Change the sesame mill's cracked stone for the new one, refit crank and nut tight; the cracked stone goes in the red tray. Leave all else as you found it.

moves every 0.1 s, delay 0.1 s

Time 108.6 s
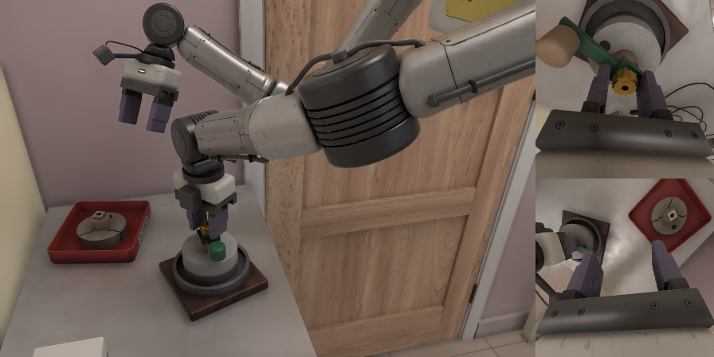C530 R441585442475588460416500555062e524585460 L473623414500600500588500453036e523543359

L501501500500442500500
L500500500500442500500
L500500500500442500500
L500500500500442500500
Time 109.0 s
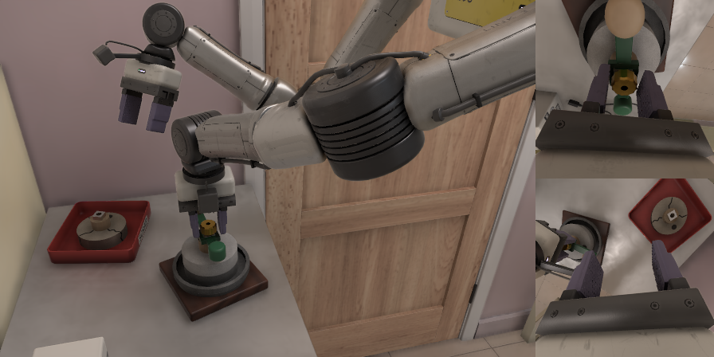C530 R441585442475588460416500555062e524585460 L473623414500600500595500532036e524546358

L500501500500443500500
L500500500500443500500
L500500500500442500500
L500500500500442500500
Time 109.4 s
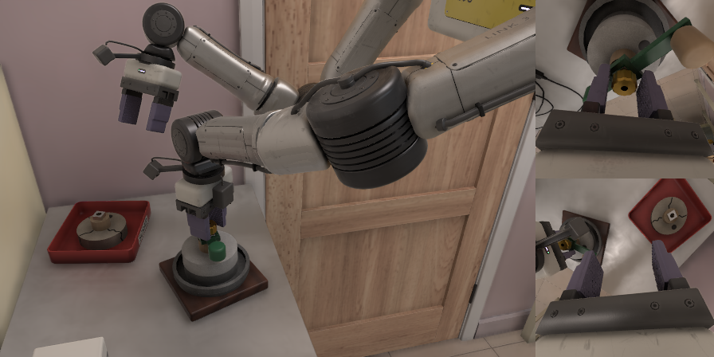C530 R441585442475588460416500555062e524585460 L473623414500600500541500591036e525548358

L500500500500443500500
L500500500500443500500
L500500499500442500500
L500500500500442500500
